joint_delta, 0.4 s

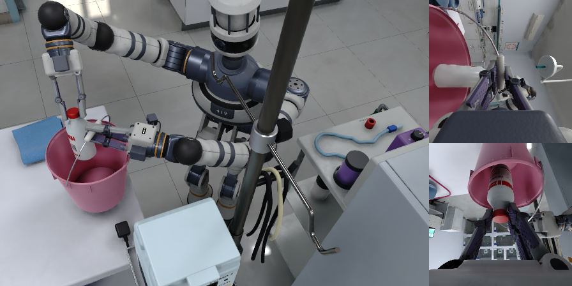R joints 146 40 101 52 -72 -95 -12, 530 -261 1209, 53 42 -73, -59 81 4, 30. L joints 112 -1 127 50 -56 -37 45, 565 -181 1216, 25 -96 11, 0 11 99, 13. Torso joints 401. Camera 1047 254 1966, -60 -16 -78, -37 93 8

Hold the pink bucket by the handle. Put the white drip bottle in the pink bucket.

R398552501643500547549470 L498501500502500502500487
